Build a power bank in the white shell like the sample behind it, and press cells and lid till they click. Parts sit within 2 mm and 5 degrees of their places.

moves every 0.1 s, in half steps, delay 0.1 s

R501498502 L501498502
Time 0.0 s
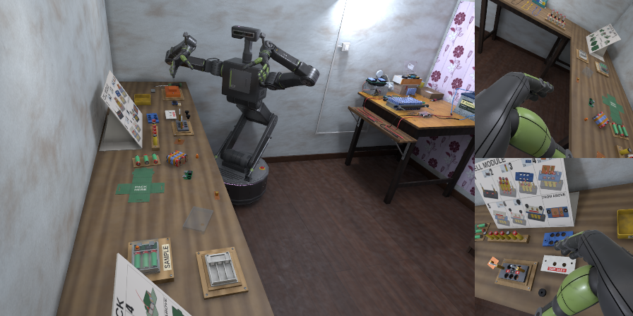C531 R434628701539557428408532475096t515488623i521606624m504606625r487607622l472604602e402633796 L532607645428548450439490579096t515512623i521394624m504394625r487393622l472396602e618616684

R501494502 L501494502
R501484502e500486500 L501484502e500486500
R500470500e500472500 L501472502e500472500
R500458500e500460500 L500458500e500460500
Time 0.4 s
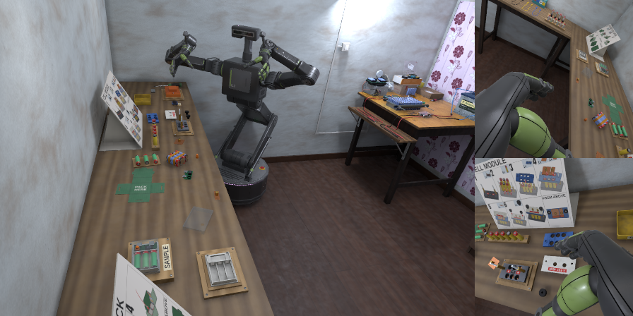C531 R434624701539557428408532475096t515488623i521606624m504606625r487607622l472604602e402630796 L532604645428548450439490579096t515512623i521394624m504394625r487393622l472396602e618613684

R503450501e501456497 L500450500e498456501
R503452501e501458497 L501452502e498458501
R501460502e499462498 L501458502e499462498
R499458503e500460500 L501456502e499460498
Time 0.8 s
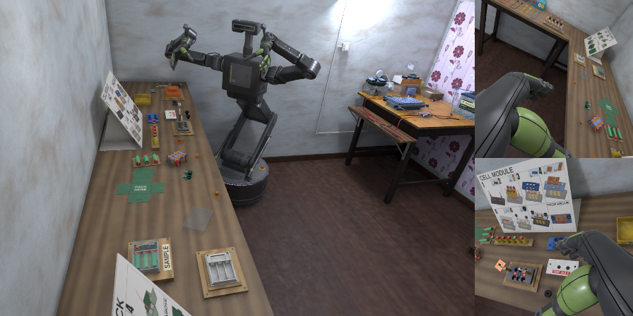C531 R434616701539557428408532475096t515488623i521606624m504606625r487607622l472604602e402623795 L532595645428548450439490579096t515512623i521394624m504394625r487393622l472396602e617606684

R498456501e500458500 L501456502e500458500
R501458502e500460500 L501460502e500460500
R503458501e500460500 L501460502e500460500
R501460502e500460500 L501460502e502460499
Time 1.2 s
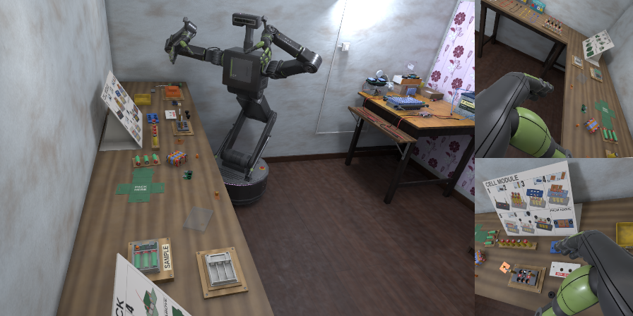C531 R434607701539557428408532475096t515488623i521606624m504606625r487607622l472604602e402614795 L532586645428548450439490579096t515512623i521394624m504394625r487393622l472396602e617597684

R501458502e501458502 L503456501e500458500
R501456502e501458502 L503456501e500458500
R501456502e500458500 L501458502e500458500
R501464502e499462503 L501464502e503460501
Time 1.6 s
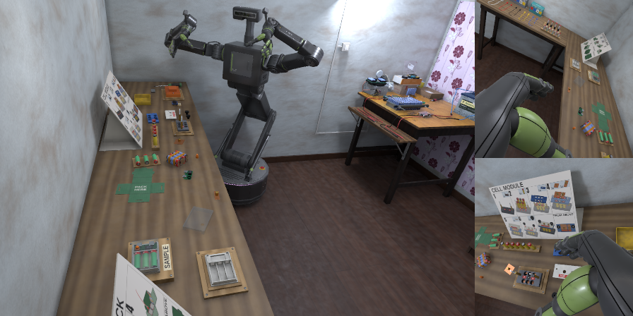C531 R434598701539557428408532475096t515488623i521606624m504606625r487607622l472604602e402605795 L532577645428548450439490579096t515512623i521394624m504394625r487393622l472396602e617588684

R501474502e500470504 L501474502e504470500
hold
hold
hold
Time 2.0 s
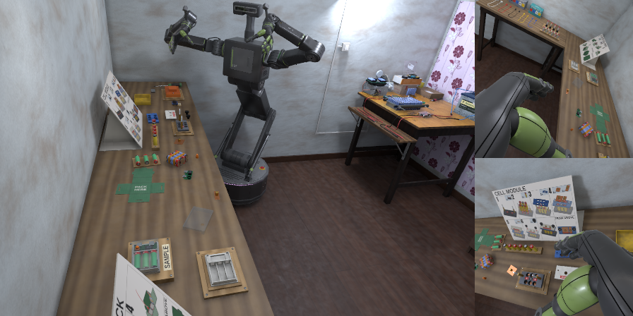C531 R434594701539557428408532475096t515488623i521606624m504606625r487607622l472604602e402598796 L532573645428548450439490579096t515512623i521394624m504394625r487393622l472396602e618582684

hold
L501496504
hold
B501502500
B503504499
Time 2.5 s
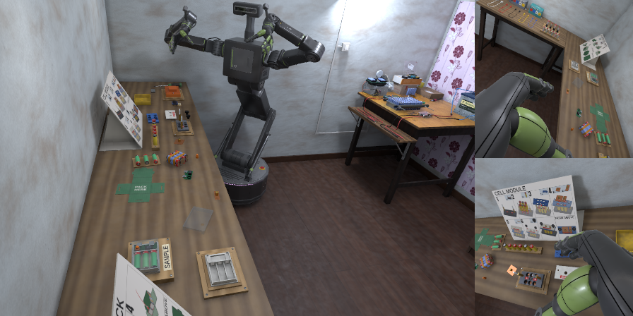C531 R434594701539557428408532475096t515488623i521606624m504606625r487607622l472604602e402599796 L532573645428548450439490579096t515512623i521394624m504394625r487393622l472396602e618582684

B505507498
B507510498
R504498499 B508514497
B510517496
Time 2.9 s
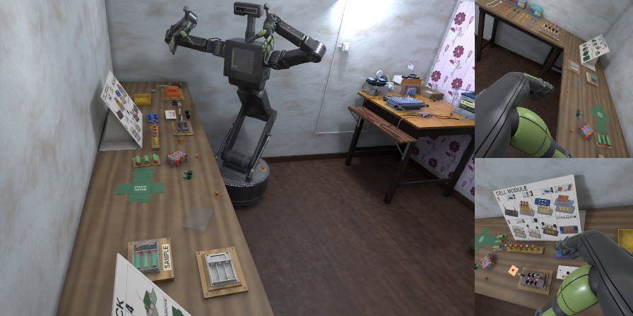C531 R435594698539557428408532476096t515488623i521606624m504606625r487607622l472604602e404599793 L533573642428548451440490579096t515512623i521394624m504394625r487393622l472396602e619582680

B513520496
B515522495
B516525494
B518528494
